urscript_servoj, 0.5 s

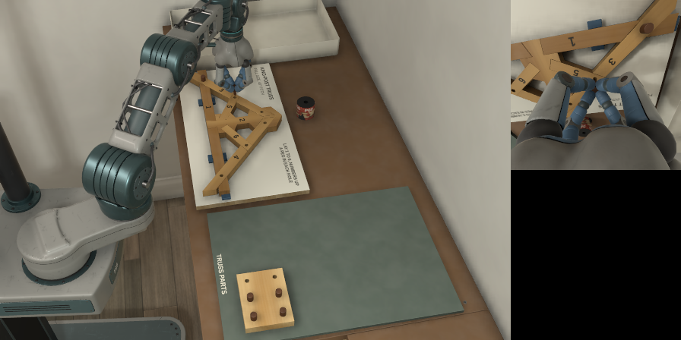R joints -25 -39 53 48 0 78 19, 440 539 82, 0 1 -100, 72 70 1, 8, tips 0 -15 155, 13 0 154, 0 12 154, -13 0 155. Torso joints 583. Base. Camera 472 -750 1115, 1 68 -73, 100 -3 -2
servoj([-0.4405, -0.6751, 0.9284, 0.8374, 0.0035, 1.3694, 0.3381])
rq_move(243)
set_thumb([0.000, -0.015, 0.155])
set_index([0.013, 0.000, 0.154])
set_middle([0.000, 0.012, 0.154])
set_ring([-0.013, 0.000, 0.155])
set_torso([0.583])
set_base([0.000, 0.000, 0.0000])

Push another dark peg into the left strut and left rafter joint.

servoj([-0.4248, -0.6961, 0.9461, 0.8675, 0.0032, 1.3217, 0.3440])
rq_move(255)
set_thumb([0.000, 0.001, 0.145])
set_index([-0.011, 0.000, 0.138])
set_middle([0.000, -0.012, 0.138])
set_ring([0.012, 0.000, 0.137])
